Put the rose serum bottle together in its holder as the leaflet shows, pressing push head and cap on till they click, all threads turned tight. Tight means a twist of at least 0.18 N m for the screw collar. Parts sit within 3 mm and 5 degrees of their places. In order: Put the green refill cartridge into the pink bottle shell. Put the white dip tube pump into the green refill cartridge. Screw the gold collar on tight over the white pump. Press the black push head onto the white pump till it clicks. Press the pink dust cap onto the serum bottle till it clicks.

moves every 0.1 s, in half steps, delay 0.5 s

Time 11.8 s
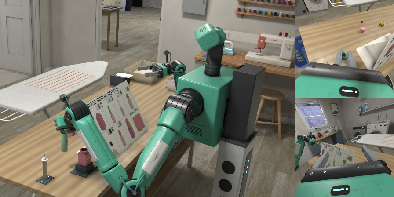C523 R506659731406507467468505594110e592740761 L426691607467568565589499546017e501719544

hold
hold
hold
hold
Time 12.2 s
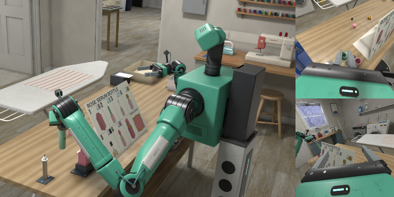C523 R506659731406507467468504594110e592740761 L426685599481568570596500527017e501709535

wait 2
L518498508
L536498516
L557498525
L571500532
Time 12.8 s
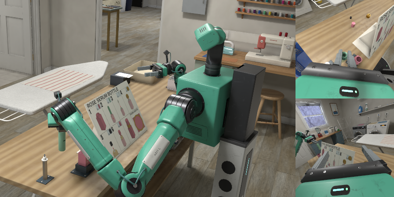C523 R506659731406507467468505594110e592740761 L426686598482568571597500525017e502709535

L573500533
L567500530
L551504523
L531506514
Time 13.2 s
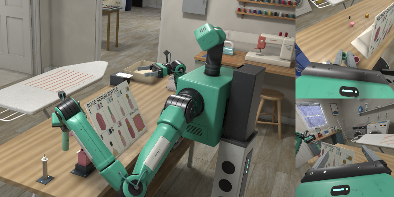C523 R506659731406507467468505594110e592740761 L433686601482568571597500525017e504712535

L516508507
L507510503
L504512502
L502512501
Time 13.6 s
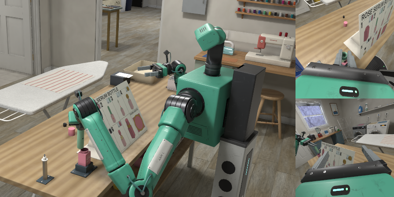C523 R506659731406507467468504594110e592740761 L447687608481568571597500526017e510718537

hold
L503500499
hold
hold
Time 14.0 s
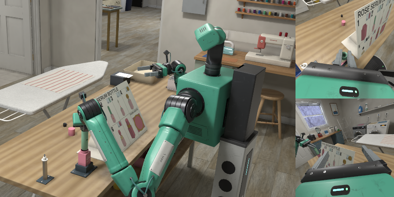C523 R506659731406507467468505594110e592740761 L449689609482568571597500525017e512720537

L504512502
L504528502
L502542501
L503552499
L503556499
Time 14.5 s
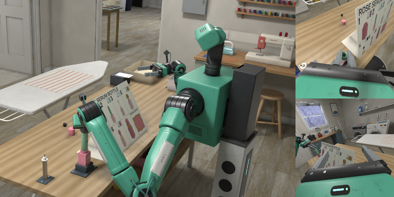C523 R506659731406507467468505594110e592740761 L449690609482568571597500525017e513721538

L502556501
L504548502
L504536500
L503522499
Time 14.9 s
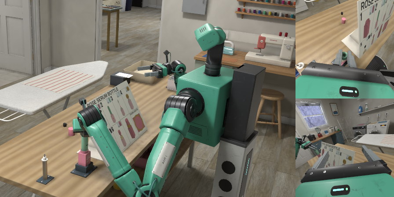C523 R506659731406507467468505594110e592740761 L448698609482568571597500525017e519726540

L502512501
L502504501
hold
hold
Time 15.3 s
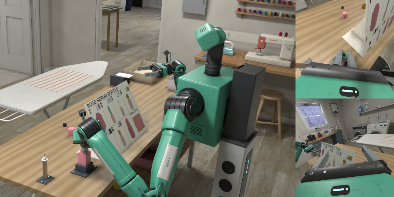C523 R506659731406507467468505594110e592740761 L449710609482568571597500525017e526731542

L502500501498500499540
L502500501498500499540
L504500502500500500537
L504500502
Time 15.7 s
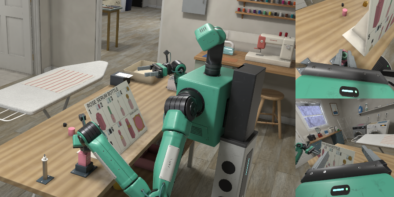C523 R506659731406507467468504594110e592740761 L449713609482568571597500525017e527731542

hold
hold
hold
hold
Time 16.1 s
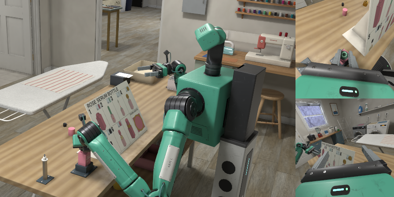C523 R506659731406507467468504594110e592740761 L449713609482569571597500525024e527731542

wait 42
L503492499
L506480492
L507470485
L507468484
L505476489
L503488497
hold
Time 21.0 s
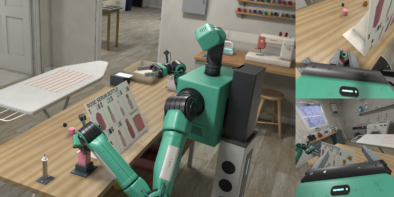C523 R506659731406507467468505594110e592740761 L449712608482569571597499525054e526730541

hold
hold
hold
L489494491500492500486
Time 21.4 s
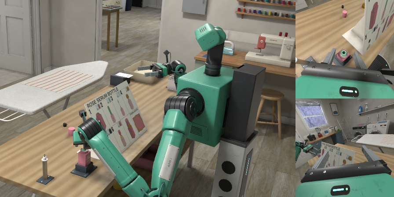C523 R506659731406507467468504594110e592740761 L449706605482569571597500525060e525729540

L471490481500482500500e489500504
L456488471500474500500
L446486465500468500500
L443484461501466503500
L443482461501466503500
L441482460499466502500
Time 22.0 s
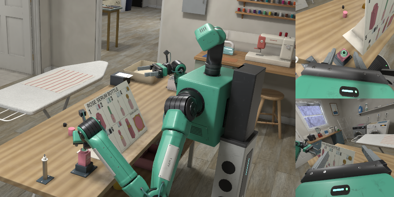C523 R506659731406507467468505594110e592740761 L447706604479569570596499529046e524729540

L442484458499466502500
L444484459500466500500
L445486462502466501500
L446498469501470503500
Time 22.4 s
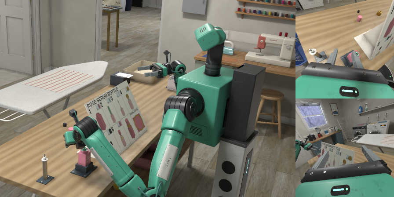C523 R506659731406507467468505594110e592740761 L435703596463568563586499551046e521727540

L451512478499476502500e485502509
L469522490499486502500
L486524502
L496514505500498500500
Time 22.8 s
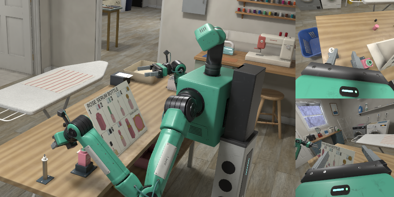C523 R506659731406507467468504594110e592740761 L422700587448568552570499571046e516724539

hold
hold
hold
hold
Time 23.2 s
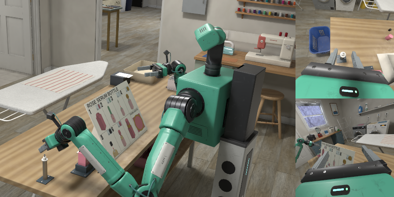C523 R506659731406508467468505594110e592740761 L412704583441568544559500581046e515725540

L499510502
L496524505
L495528506
L497526507
L498518504
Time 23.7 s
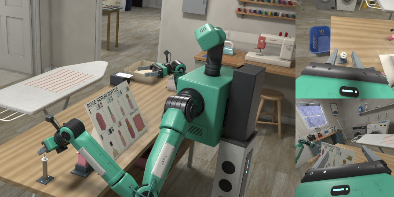C523 R506659731406507467468504594110e592740761 L412705583440568543558500581046e515725540

L502508501
L502502501
hold
hold
